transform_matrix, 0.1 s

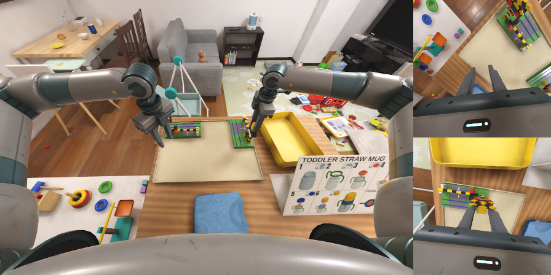R 587 -252 176, 0 0 -100, -100 -1 0, 38. L 463 158 240, 0 0 -100, 81 -58 0, 39. Camera 130 -2 694, 60 -1 -80, -2 -100 0
right matrix: 0.011 -1.000 0.001 0.587 -1.000 -0.011 -0.002 -0.252 0.002 -0.001 -1.000 0.176; gripper: 0.038
left matrix: 0.582 0.813 0.004 0.463 0.813 -0.582 -0.003 0.158 0.000 0.005 -1.000 0.240; gripper: 0.039

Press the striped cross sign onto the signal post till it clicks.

right matrix: 0.012 -1.000 -0.001 0.587 -1.000 -0.012 -0.004 -0.252 0.004 0.001 -1.000 0.176
left matrix: 0.582 0.813 0.004 0.463 0.813 -0.582 -0.003 0.159 0.000 0.005 -1.000 0.240
